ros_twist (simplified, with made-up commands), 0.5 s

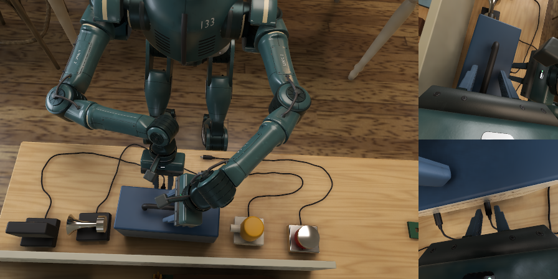R 524 -24 65, 42 -1 -91, -1 -100 1, 27. L 601 6 155, 4 -50 -87, -100 -8 0, 47. Base. Camera 767 65 959, -41 3 -91, -6 100 6

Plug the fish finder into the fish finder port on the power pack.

right_twist: {linear: {x: -0.044, y: -0.039, z: 0.124}, angular: {x: 0.02, y: -0.01, z: 0.61}}
right_gripper: {position: 0.030}
left_twist: {linear: {x: 0.000, y: 0.001, z: 0.002}, angular: {x: 0.00, y: 0.00, z: 0.00}}
left_gripper: {position: 0.048}
cmd_vel: {linear: {x: 0.000, y: 0.000}, angular: {z: 0.000}}
